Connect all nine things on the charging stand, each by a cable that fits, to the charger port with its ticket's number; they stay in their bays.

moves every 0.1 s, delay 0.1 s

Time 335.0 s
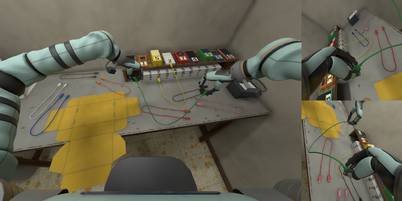C554 R551576316500600500426500567008t513527605i521548605m505548605e626524256 L480584343500600500408500461011t513475605i521451605m506452605e397546295 E500548

R465488510500483501500 L491478472499512500500
R465488510500483501500 L491477473499512500500
R466488509501484500500 L491478473499512500500
R471490507501487500500 L493481477500510500500
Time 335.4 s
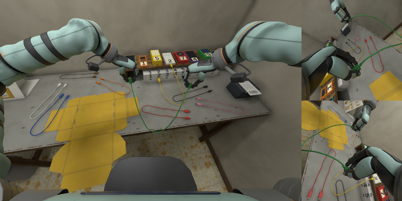C554 R534571322500600500409500542008t513527605i521548605m505548605e616524277 L476574329500600501402500481011t513475605i521451605m506452605e391541289 E500548

R478492505500489501500t501518494m500493497 L494485482500507500500
R489495502500494501500 L497491489499504500500
hold
hold
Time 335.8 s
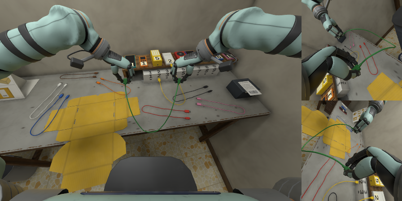C554 R526569324500600500405500530008t513527605i521547605m505548605e612525282 L474569323500600501401500490011t513475605i521451605m506452605e389539287 E500548

hold
hold
hold
L499499499
